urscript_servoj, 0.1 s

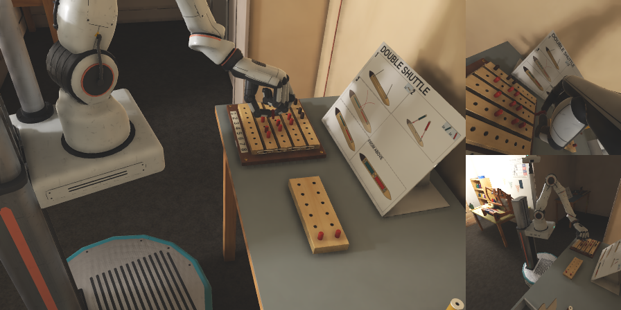R joints -16 18 139 -115 51 118, 534 -33 111, 7 -34 -94, 87 -44 23, 0, tips 24 52 154, 26 79 157, 9 64 90, -14 60 80, -31 60 72. Torso joints 578. Camera -36 -864 834, 35 67 -66, 89 -46 2
servoj([-0.2805, 0.3075, 2.4307, -2.0075, 0.8885, 2.0607])
rq_move(255)
set_thumb([0.024, 0.052, 0.154])
set_index([0.026, 0.079, 0.157])
set_middle([0.009, 0.064, 0.090])
set_ring([-0.014, 0.060, 0.080])
set_little([-0.031, 0.060, 0.072])
set_torso([0.578])

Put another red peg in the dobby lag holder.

servoj([-0.4159, 0.3596, 2.3679, -1.7360, 0.9412, 1.8282])
set_thumb([0.026, 0.062, 0.150])
set_index([0.028, 0.068, 0.151])
set_middle([0.009, 0.063, 0.090])
set_ring([-0.014, 0.061, 0.079])
set_little([-0.030, 0.059, 0.073])
